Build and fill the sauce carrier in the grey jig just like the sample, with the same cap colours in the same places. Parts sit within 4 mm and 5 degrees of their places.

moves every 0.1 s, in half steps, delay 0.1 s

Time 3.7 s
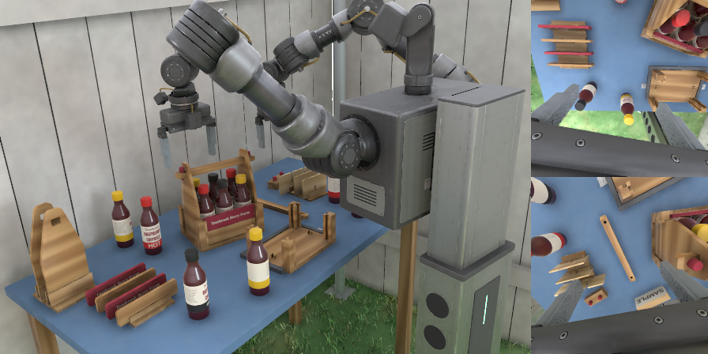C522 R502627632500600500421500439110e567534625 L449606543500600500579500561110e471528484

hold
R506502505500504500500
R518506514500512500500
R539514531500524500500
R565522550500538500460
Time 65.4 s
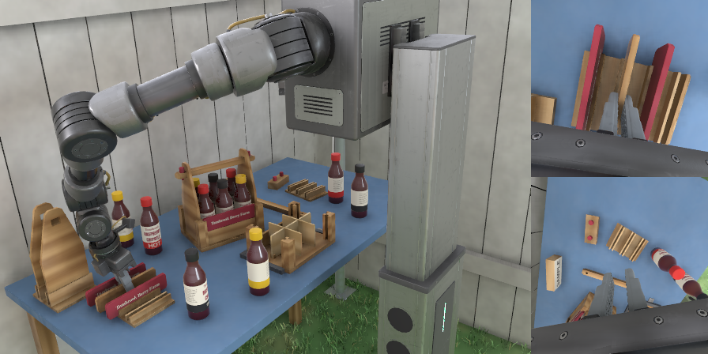C522 R519620675500600500599500488017e573524683 L405678521516597520576501435007e415561473

L515442504
L543440516e495460479
L573446527
L600458537499502498500
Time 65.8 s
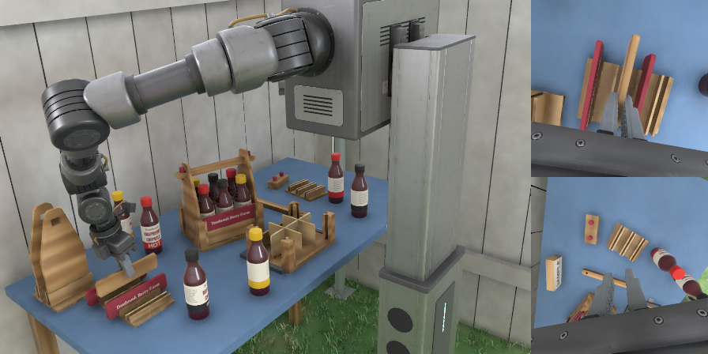C522 R519620675500600500599500488017e573524683 L411667523516597520576501435007e414554468

L612468540
L617476544
L616478542e494508533
L616478542e493510552
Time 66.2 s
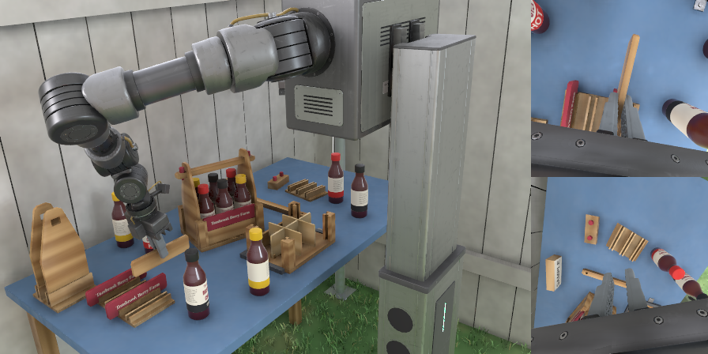C522 R519620675500600500599500488017e573524683 L433661531516597519576500435007e414555471

L617476544
L619476543
L619476543
L619482543
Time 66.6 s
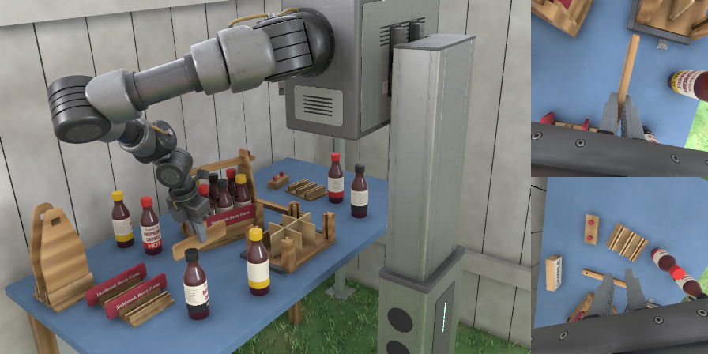C522 R519620675500600500599500488017e573524683 L457656540516597519576500435007e413559486

L619488543e514534627
L619492543e526532643
L617494544e541530655
L619494543e559530662
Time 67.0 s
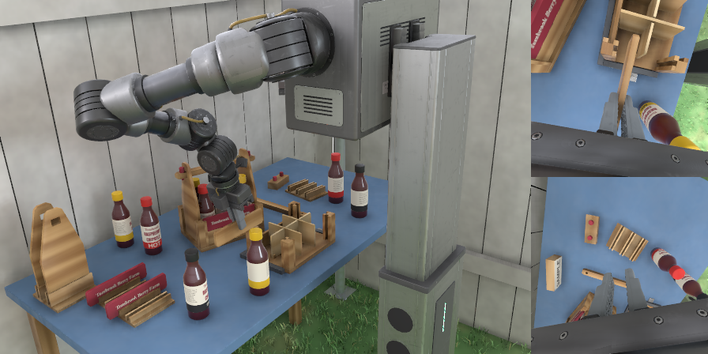C522 R519620675500600500599500488017e573524683 L481654549516597519576500435007e417565514

L619494543e577524666
L619494543e596518665
L615496541e608510652
L603500537e607510623
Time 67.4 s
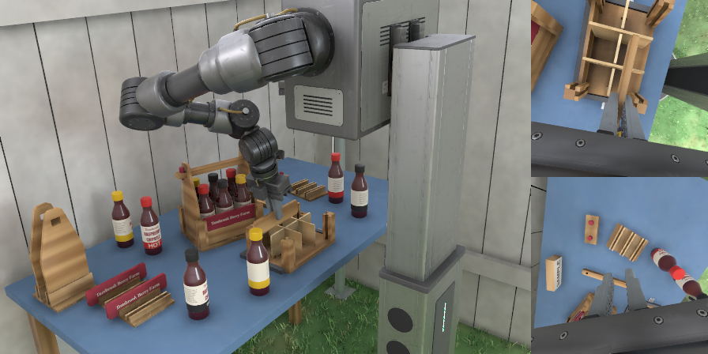C522 R519620675500600500599500488017e573524683 L505653558517597519576500435007e435569546

L585504530e590510588
L556510519e561514548
L529514509e530516518
L511510502e511512502
